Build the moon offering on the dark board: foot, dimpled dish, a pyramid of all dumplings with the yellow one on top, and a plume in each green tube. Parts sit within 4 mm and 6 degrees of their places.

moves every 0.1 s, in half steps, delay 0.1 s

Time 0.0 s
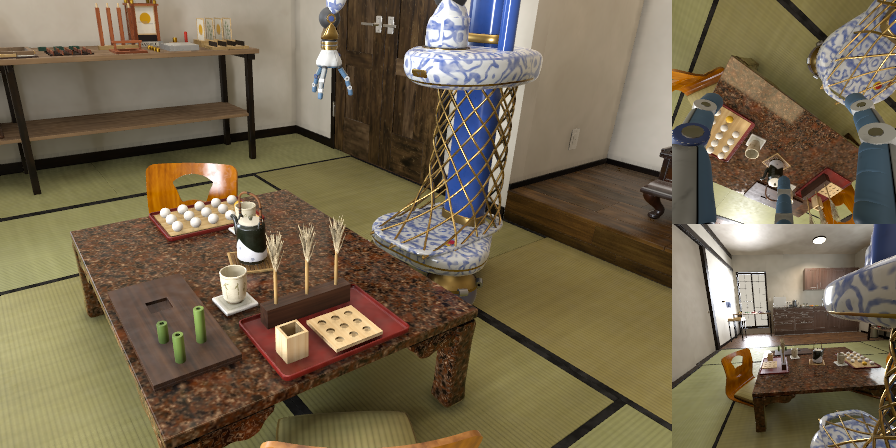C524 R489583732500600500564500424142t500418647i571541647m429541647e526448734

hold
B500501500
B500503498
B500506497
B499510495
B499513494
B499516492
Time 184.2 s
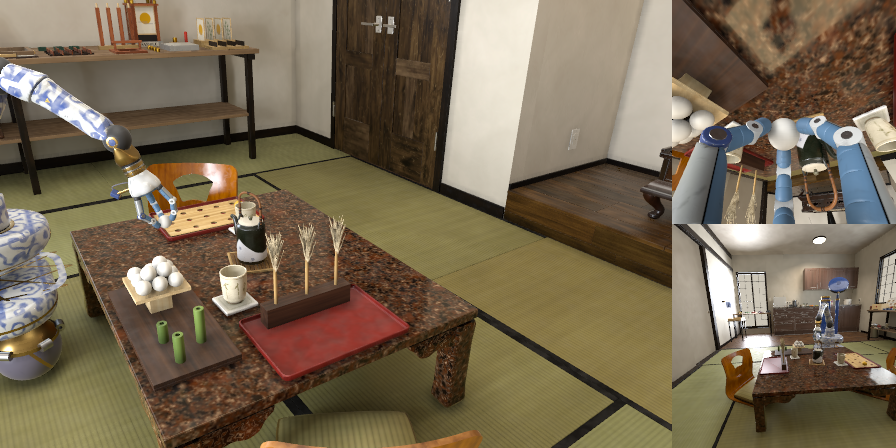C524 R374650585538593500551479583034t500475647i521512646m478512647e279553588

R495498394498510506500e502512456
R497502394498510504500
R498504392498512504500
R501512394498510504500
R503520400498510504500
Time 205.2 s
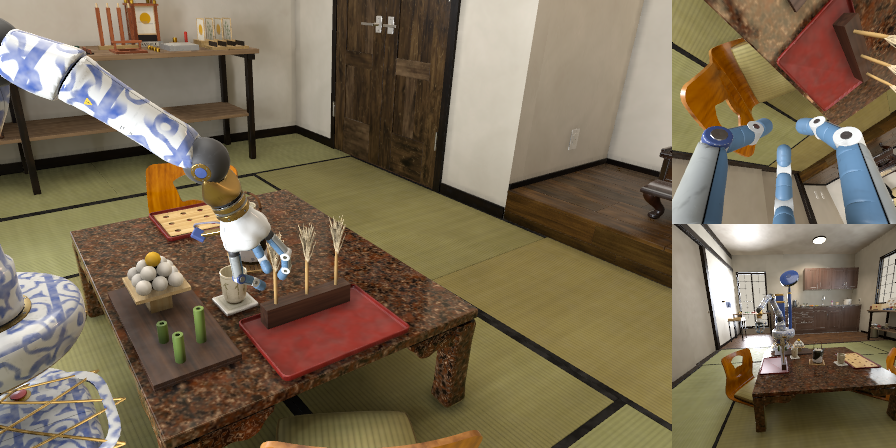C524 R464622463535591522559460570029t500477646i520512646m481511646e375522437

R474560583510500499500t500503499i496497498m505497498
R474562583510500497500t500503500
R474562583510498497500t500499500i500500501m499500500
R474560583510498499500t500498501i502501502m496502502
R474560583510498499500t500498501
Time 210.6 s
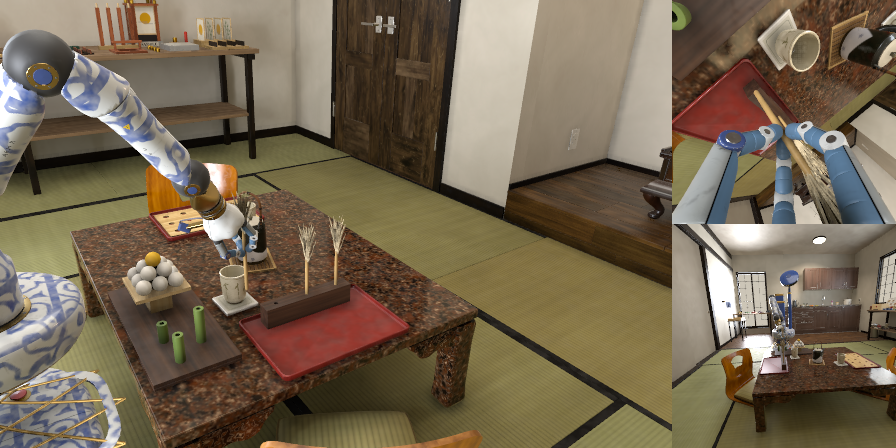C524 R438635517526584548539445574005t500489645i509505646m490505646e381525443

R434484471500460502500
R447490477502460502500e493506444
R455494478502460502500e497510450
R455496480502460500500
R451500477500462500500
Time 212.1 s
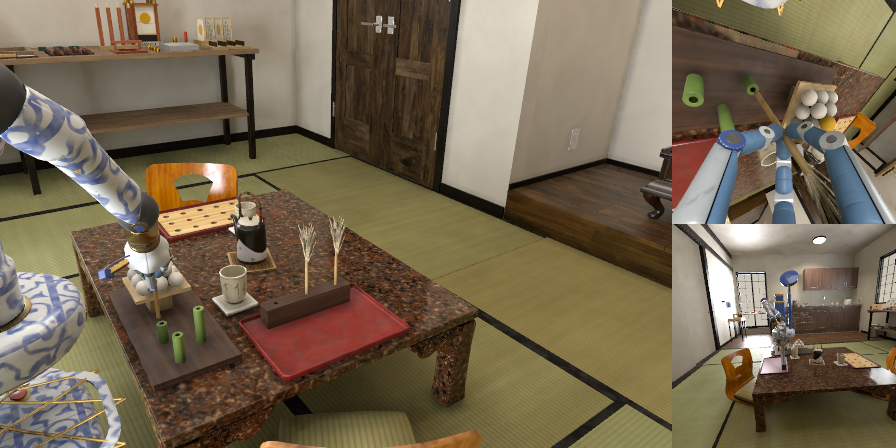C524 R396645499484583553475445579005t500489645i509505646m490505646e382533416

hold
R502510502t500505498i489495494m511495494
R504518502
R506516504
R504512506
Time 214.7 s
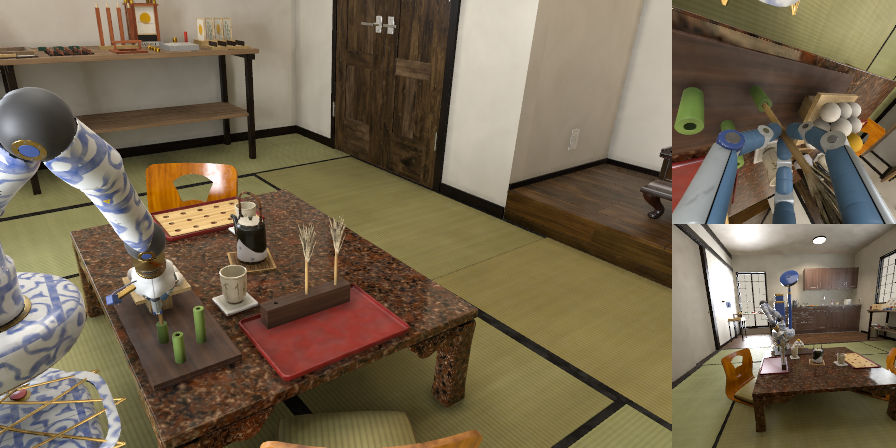C524 R397660499484584552475446580008t500488646i510506647m490506647e395542420

Ri499499500m501500500
Ri499500500m501500500
Rt500499500i501500500m499500500
Rt500498500i501501500m498501500
Rt500497500i502501500m498501500
Rt500496500i503502500m497502500
Rt500492500i508504500m493504500
Rt500489500i511506500m490506500
Rt500491500m491505500
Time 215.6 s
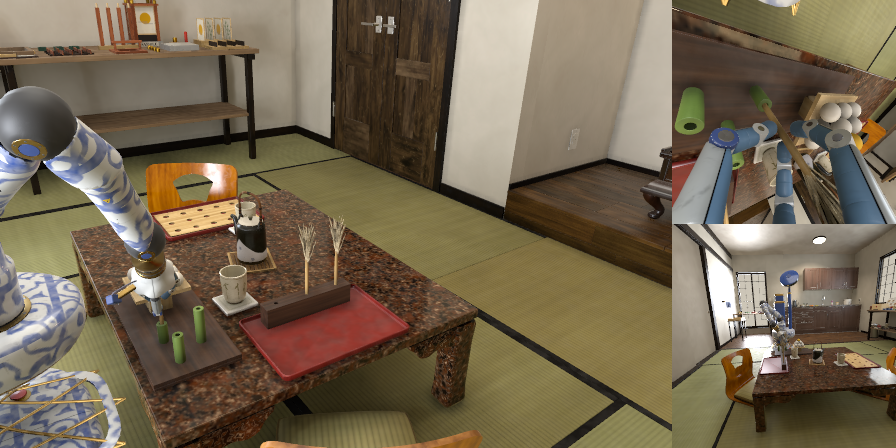C524 R397660499484584552475446580026t500478646i518510647m482511647e395542420

hold
hold
hold
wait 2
R503500488
R509500472t500502501i497498500m503498500
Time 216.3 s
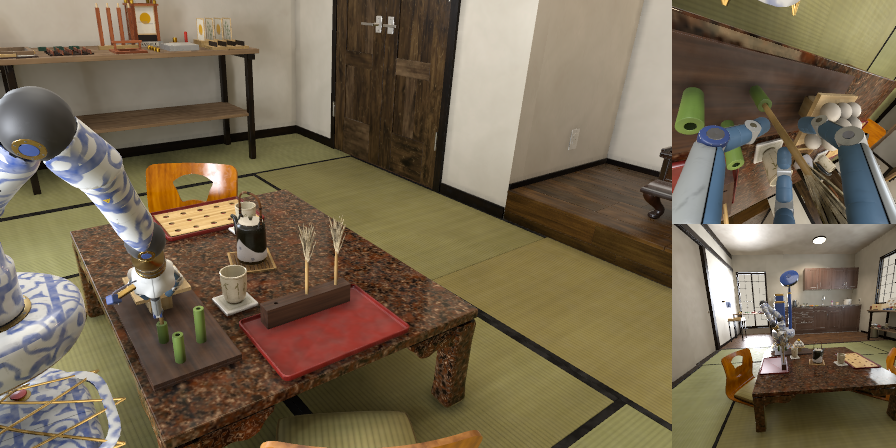C524 R397660499484584551475446580038t500473646i523513647m477514647e394542419

R514498457t500504501i496498500m504497500
R522498451500504500500t500501499i498499499m502499499
R534494458500514500500t500502499i497498499m502499499
R548490469498524500500t500502500i499499500m501499500
R561488485498530500500t500502500i499499500m501499500
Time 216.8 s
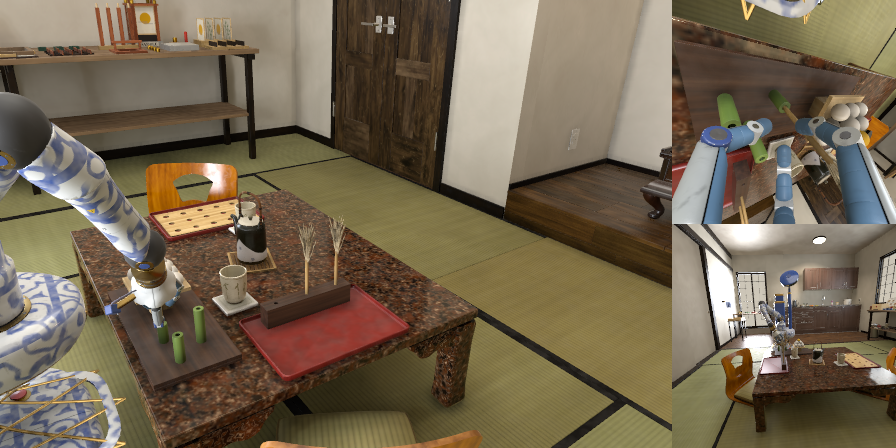C524 R403659488487584553480446582030t500476646i520511646m480512646e389542410

R566488499500534500500
R571492512500538498500
R573496524500538498500
R572500538500536500500
R571502548502536500500
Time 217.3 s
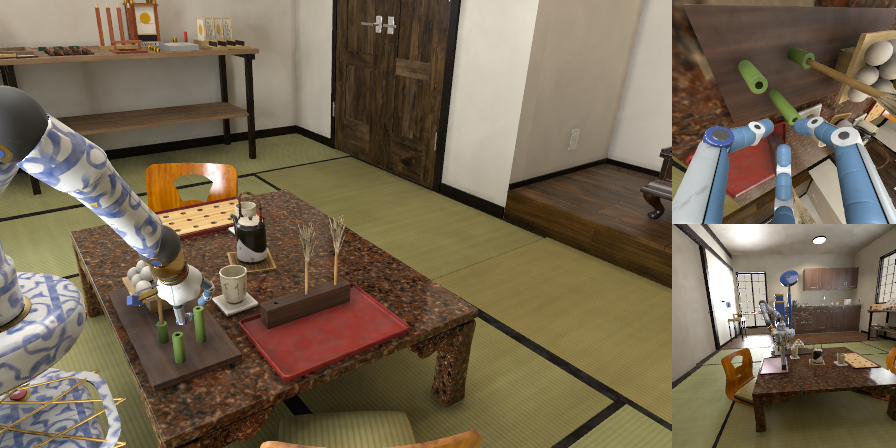C524 R423657491505584554508446584028t500478646i519511646m481511646e392541416

R569506557500536498500
R569508563500538498500
R566510567500538500500
R564510567500536500500
R566510569500536498500
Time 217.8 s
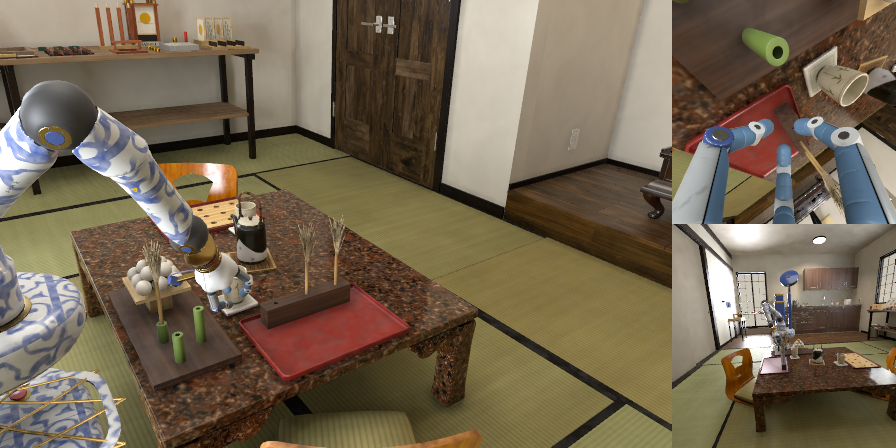C524 R442659507522584549536446576028t500478646i519511646m481511646e400542438

R566508567500538498500
R565508563500538498500
R567508561498536498500
R567508557498530500500
R561504553500524498500
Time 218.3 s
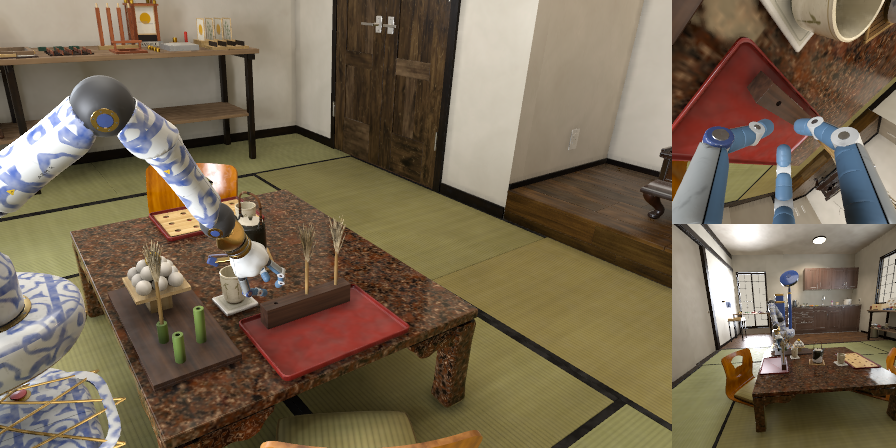C524 R461661524537584539558446561028t500478646i519511646m481511646e401545467

R546502542500514498500
R528502529
R513502513
hold
R500500500500502498500
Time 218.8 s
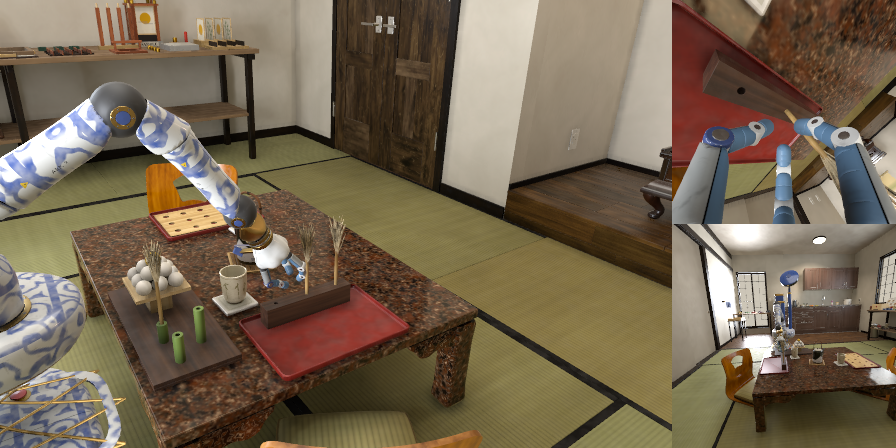C524 R470662532541584536563446555028t500478646i519511646m481511646e400549477

R500500500
R500500500500500500500
hold
R500500502
R508504508
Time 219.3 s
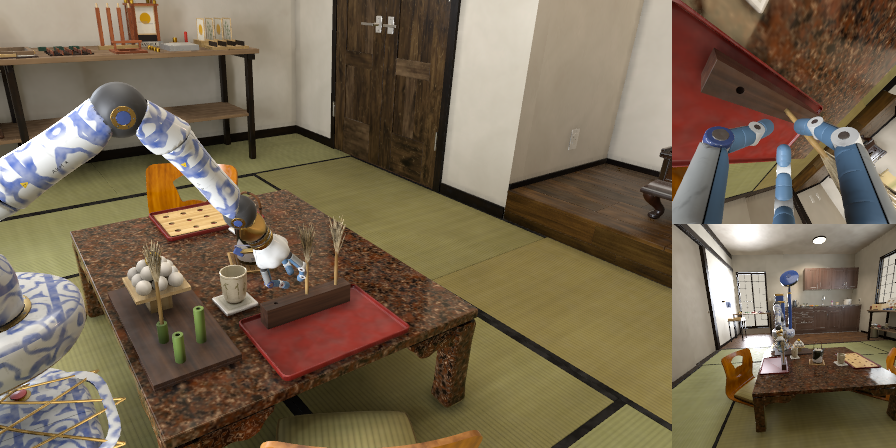C524 R470662532541584536563445555028t500478646i519511646m481511646e400549477

R519510515
R527512523
R531508526
R527504527
R523500519e496520530
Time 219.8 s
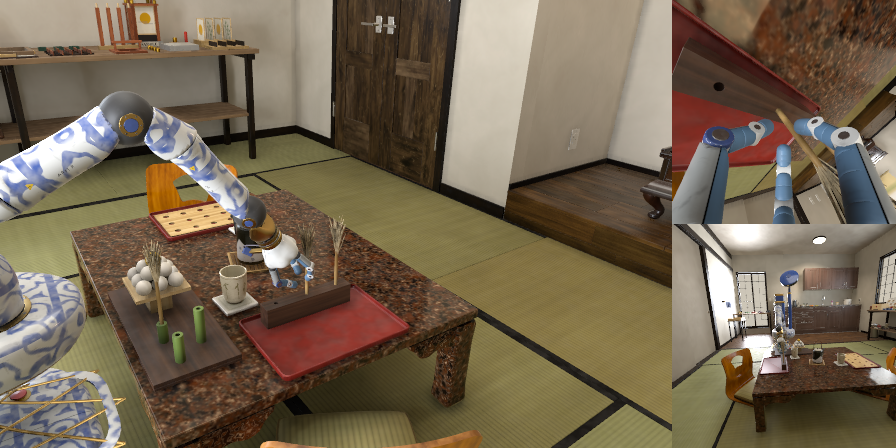C524 R476664537541584536563446555028t500478646i519511646m481511646e401556484

R512500509e495510520
Re500504506
hold
hold
hold
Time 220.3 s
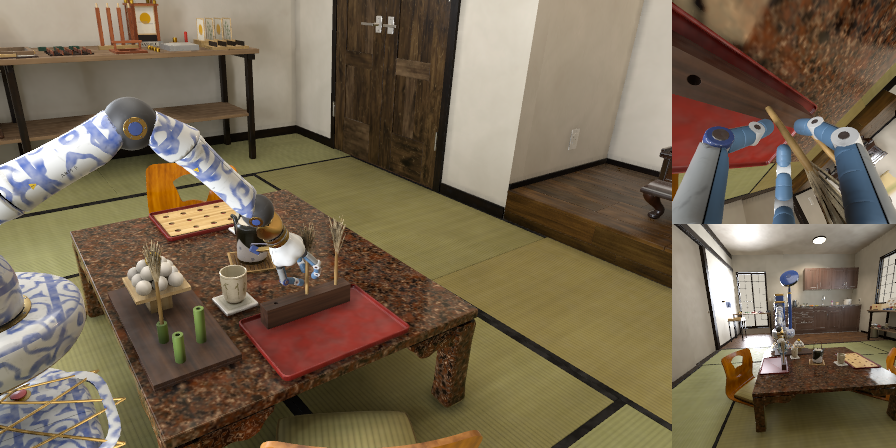C524 R478664539541584536563445555028t500478646i519511646m481511646e400557486

hold
R500498502t500502500i497499500m502499500
Rt500501499i497499499m502499499
Rt500505498i493496497m506497497
Rt500503501i497498501m503499501
Ri498499501
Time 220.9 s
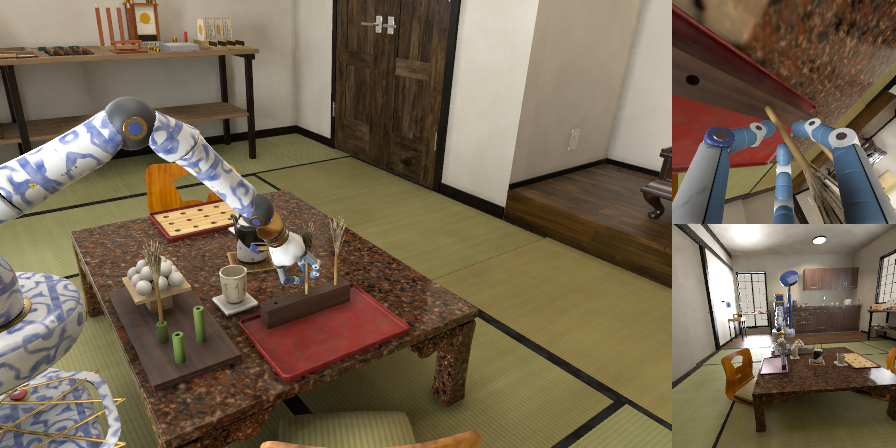C524 R478664539541584536563445555019t500482645i514508645m485509645e400557486

R502498500t500502502m501499502
Rt500502499i497498499m503498499
R500500500t500506497i492495496m508495496
Rt500503500i499499500m502499500
Rt500502501i498499501m502499501
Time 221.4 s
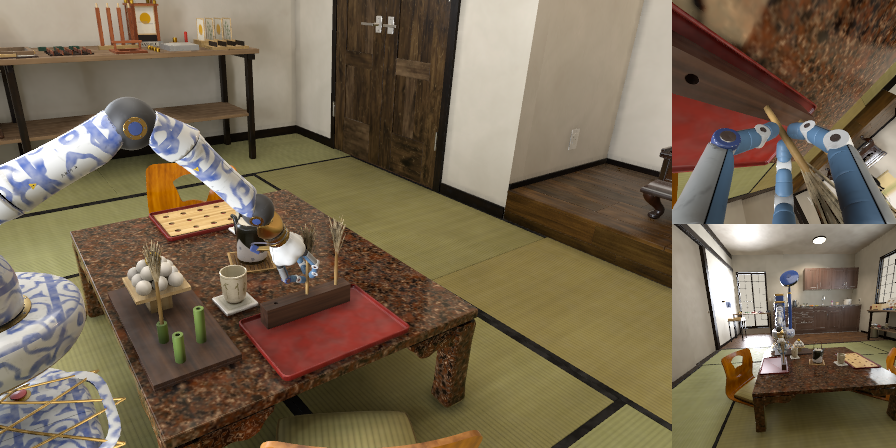C524 R479664539541584536563445555010t500487645i511506645m489506645e400557486

Rt500502502i503502502m497502502
Rt500504501
Rt500505500
Rt500502499i497499499m503498499
Rt500504497i493496497m508495497
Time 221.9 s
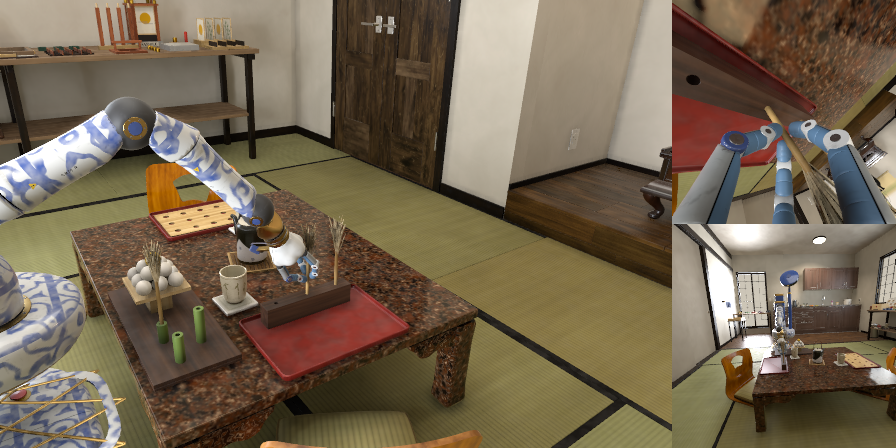C524 R478664539541584536563445555011t500490647i513507647m487508647e400557486

Rt500504497i492495496m509495496
Rt500505497i493496496
Rt500506497i492496496m508496496
Ri491496496m509495495
Rt500506497i490495495m510495495
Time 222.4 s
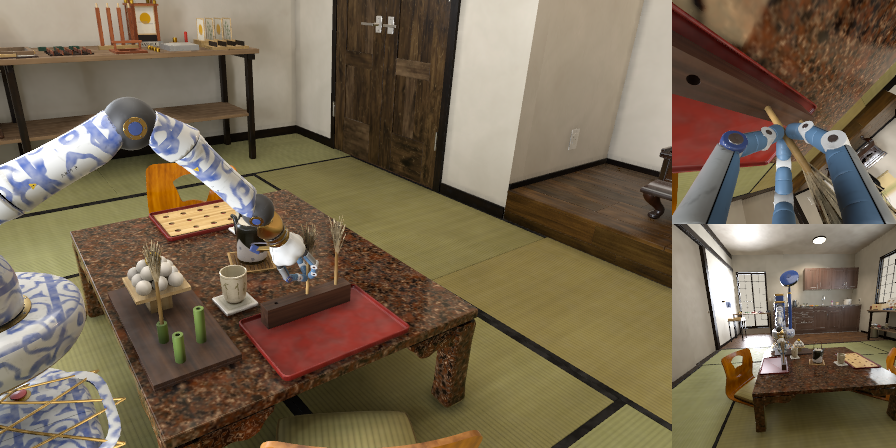C524 R478664539541584536563445555005t500491645i510505646m490506646e400557486

Rt500506497m510495494
hold
hold
R500484500
R500468500
R500450500
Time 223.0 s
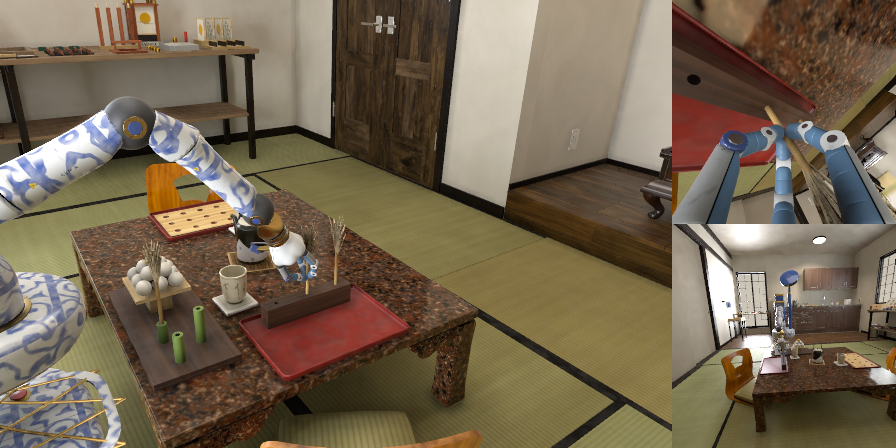C524 R478663539541584536563445555005t500492645i510505646m490505646e400557486

R500436500
R496428496
R488430491498496500500
R465432476498486500500
R442436459500476502500
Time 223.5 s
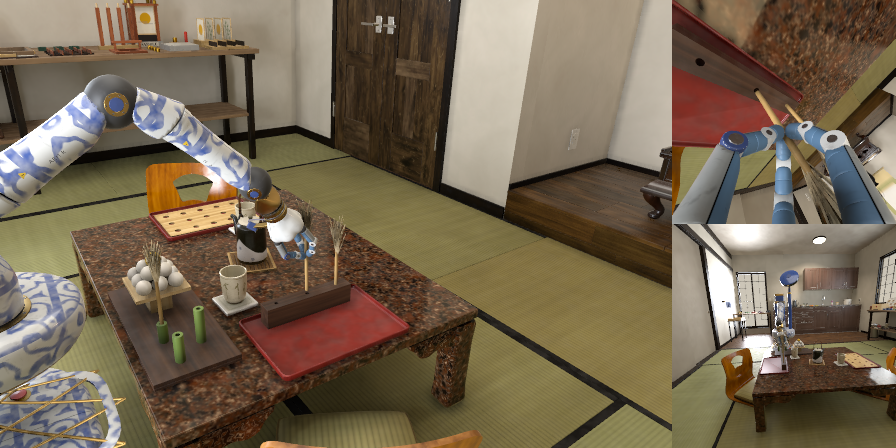C524 R476644538541584537561445557005t500492645i510505646m490505646e391542483

R429444450500470502500
R425454446500466500500
R427462450500462502500
R434468453500462502500
R442476461500462502500
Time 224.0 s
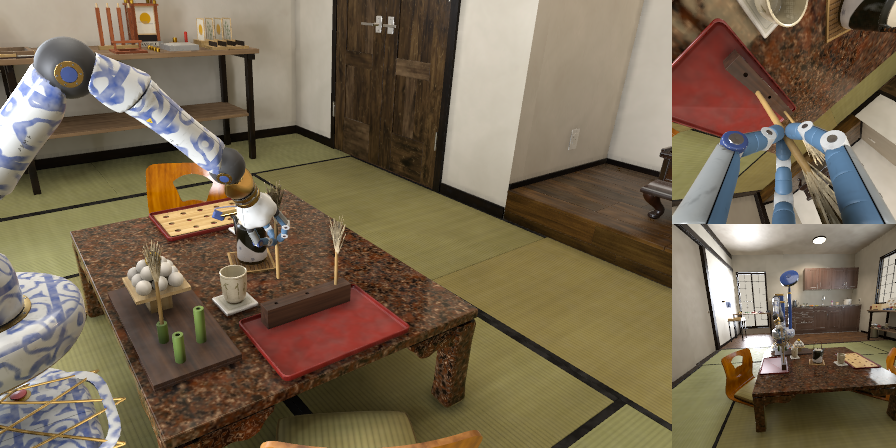C524 R457631525528584547542445572005t500492645i510505646m490505646e384528461

R452480466500460502500
R463486472500460502500
R465488474500462502500i489496494
R463490472500462502500
R456492468500462502500
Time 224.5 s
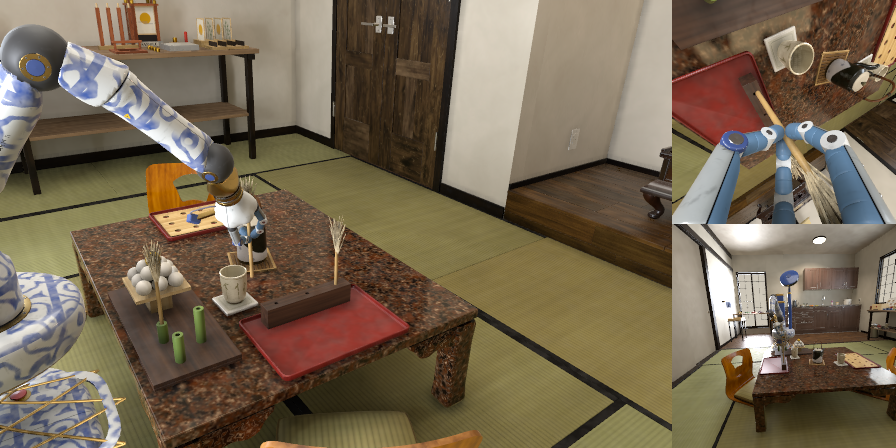C524 R445627517512584553517446582005t500492645i510505646m490505646e382525452

R448494463500462502500
R438498457500462502500
R431504451500464502500
R427512450500464502500
R432526453500468500500
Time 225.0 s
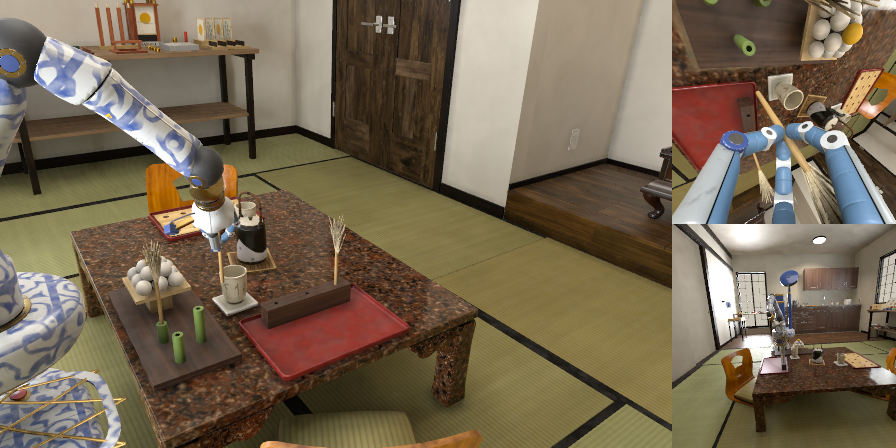C524 R428626505491584554486446583005t500492645i510505646m490505646e376522444

R446538463500476500500
R467540478
R488534493500496502500t500505498i489495494m511496494
R498520498
hold
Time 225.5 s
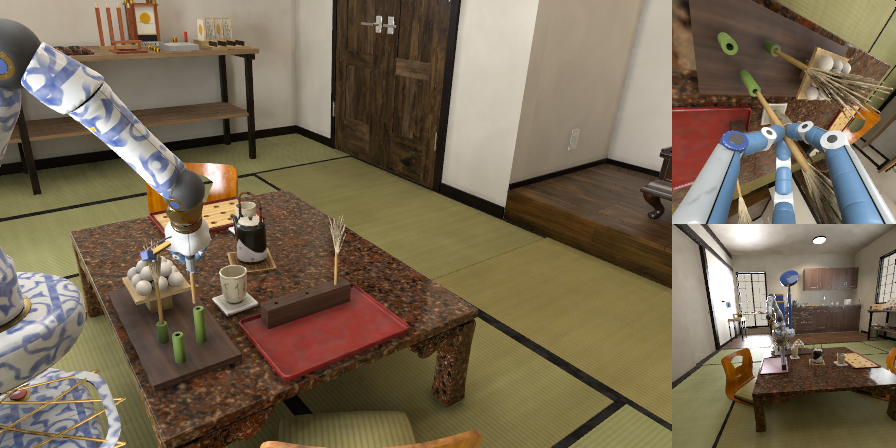C524 R418635499483584552474445579005t500492645i510505646m490506646e379523441

hold
hold
R504508504
R508514508
R508514508
R504510506
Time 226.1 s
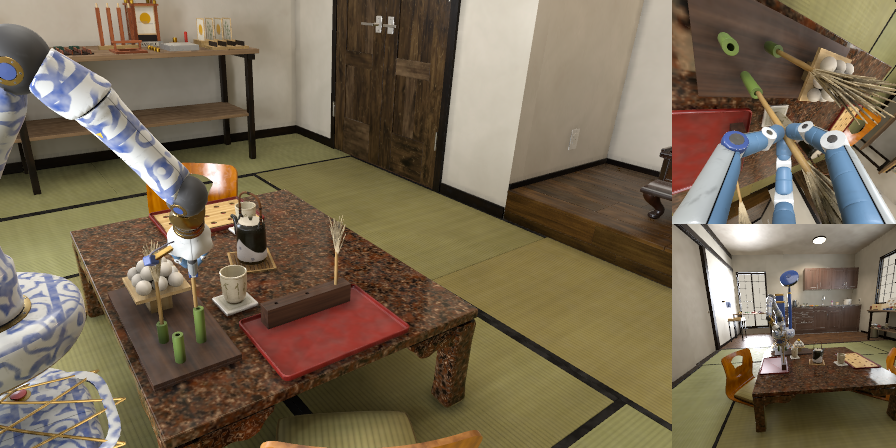C524 R419638499483584552474445580004t500492646i510505646m490506646e382525441

R502508506
R500506506
R500506504
R500506504
R502508502
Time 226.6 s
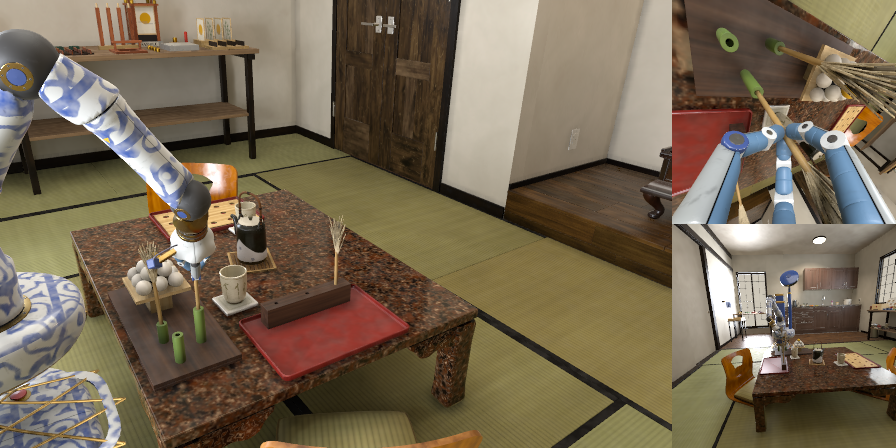C524 R419640501483584552474445580004t500492646i510505646m490506646e384526441

R500510500
R500508498
hold
R500500500
hold
